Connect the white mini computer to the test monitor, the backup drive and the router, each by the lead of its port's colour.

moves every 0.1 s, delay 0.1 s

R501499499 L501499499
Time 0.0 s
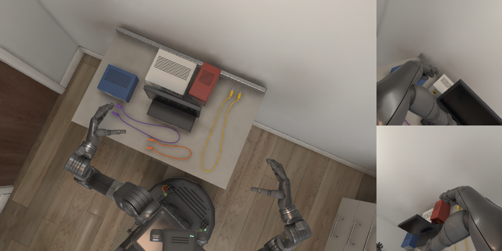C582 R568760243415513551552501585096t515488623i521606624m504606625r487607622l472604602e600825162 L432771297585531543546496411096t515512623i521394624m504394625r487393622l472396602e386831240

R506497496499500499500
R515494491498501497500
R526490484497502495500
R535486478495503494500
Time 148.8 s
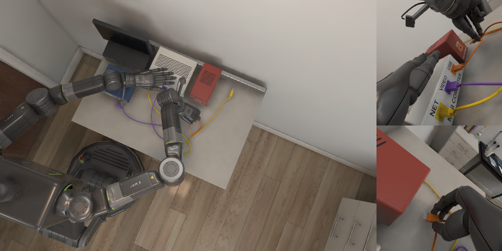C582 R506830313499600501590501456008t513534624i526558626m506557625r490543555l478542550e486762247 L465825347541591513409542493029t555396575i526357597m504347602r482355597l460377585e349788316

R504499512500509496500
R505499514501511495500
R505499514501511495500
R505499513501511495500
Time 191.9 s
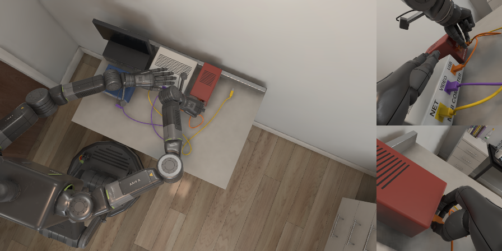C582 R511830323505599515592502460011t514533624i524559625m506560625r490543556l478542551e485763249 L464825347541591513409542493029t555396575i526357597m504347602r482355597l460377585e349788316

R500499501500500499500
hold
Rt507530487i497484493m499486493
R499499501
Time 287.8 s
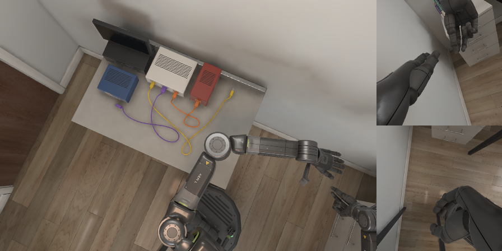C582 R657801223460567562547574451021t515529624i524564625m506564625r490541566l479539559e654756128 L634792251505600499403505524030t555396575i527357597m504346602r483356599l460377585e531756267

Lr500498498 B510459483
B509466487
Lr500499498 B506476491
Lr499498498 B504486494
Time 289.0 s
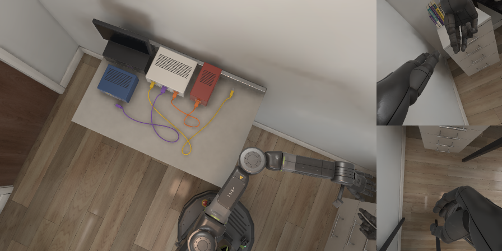C582 R680801204464567565544574448021t515529624i524564625m506564625r490541566l479539559e671756109 L659792233505600499405505530030t555396575i527357597m504346602r483356599l460377585e558756255

Lr500498498
hold
Lr500499498
Lt502501500i500501501
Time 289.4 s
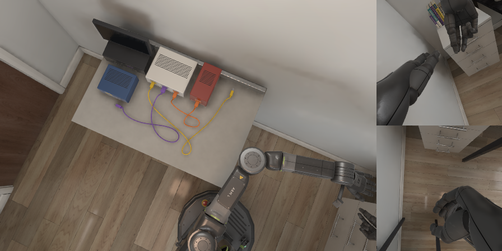C582 R680801204464567565544573448021t515529624i524564625m506564625r490541566l479539559e672756109 L659792234505600499405505530030t555396575i527357597m504346602r483355598l460377585e558756255

Lt516514508i499507508m500505504r500501501l500501501
Lt522541526i498520518m501518514r501537520l501515512
Lt505570542i498528522m502529519r505583509l508553518
Lt465587541i498526517m502537516r507594468l516577491
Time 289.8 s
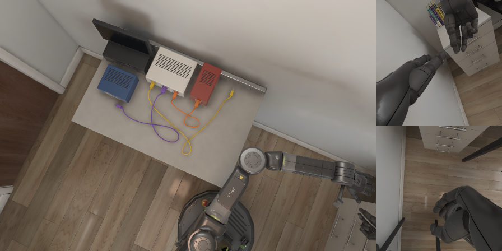C582 R680801204464567565544573448021t515529624i524564625m506564625r490541566l479539559e672756109 L659792233505600499405505530043t576423592i525371611m505359613r484382617l461388595e558756255

Lt441574524i499518510m501528509r505558448l515561462
Lt453546505l515525462
Lt477521497l506503482
Lt491508498r500500494l502500494
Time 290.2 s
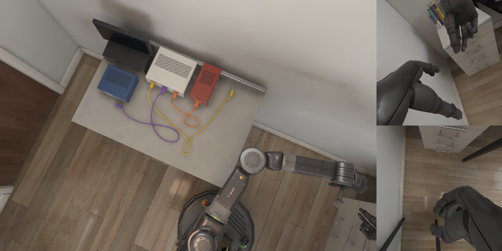C582 R680801204464567565544573448021t515529624i524564625m506564625r490541566l479539559e672756109 L659792233505600499405505530096t521508624i524393624m506393625r490460570l478461564e558756255

Lm500501500l500500496
L497498501500498500500t497493501i500509502m500505500
L495497505500494500500t499487501i500514501m500511499l500500499
L492495509500489500500t500485501i500514501m500512500
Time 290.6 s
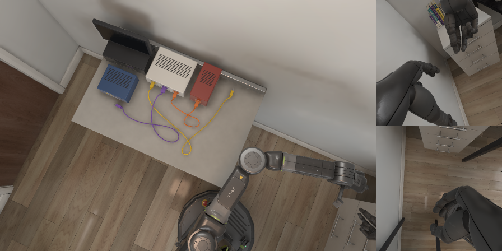C582 R680801204464567565544573448021t515529624i524564625m506564625r490541566l479539559e672756109 L659792234505600499404505528095t515507624i524400625m506396625r490460566l478461560e557756256

L488493514500484500500t500488500i500511500m500512500
L486492516500481500500t500488500i500511500m500512500
L485492517501479500500t500487500i500511500m500512500
L485491517501479500500t500487500i500511500m500512500
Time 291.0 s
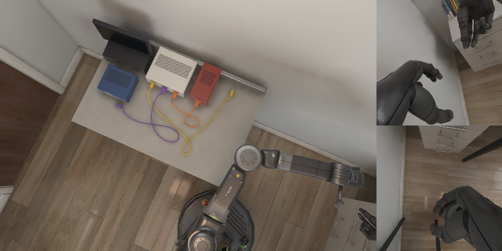C582 R680801204464567565544573448021t515529624i524564625m506564625r490541566l479539559e672756109 L655790239505600500400505507061t515490624i524416626m506413625r490460566l479461560e552752259

L485491518500479500500t500490500i500512500m500512500
L485492518500479500500t500491500i500512500m500512500
L485492517500479500500t500492500i500506500m500511500e489488504
L484492518501478500500t500497500i500504500m500505500
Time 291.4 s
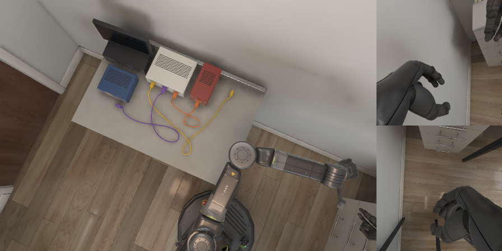C582 R680801204464567565544573448021t515529624i524564625m506564625r490541566l479539559e672756109 L649787246505600502402505478032t515477625i524431626m506429625r490460566l479461560e547749261

L483493519501478500500i500503500m500501500
L482494519501479500500t501489497i499507498m500505498r500499498l500500498
L480496520501479499500t500498500i500501500m500501500r500499500l500500499
L479498520501479499500i500498500r500500501l500500501
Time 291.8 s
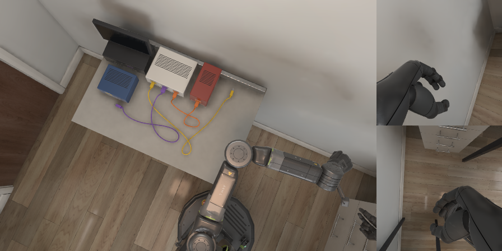C582 R680801204464567565544573448021t515529624i524564625m506564625r490541566l479539559e672757109 L644785253504600504411506454023t515472624i523436625m506433625r490460565l479461559e544746262

L477499521501478499500l500500501
L475501522501479499500
L473502523502479499500e487496504
L471504525502479498500
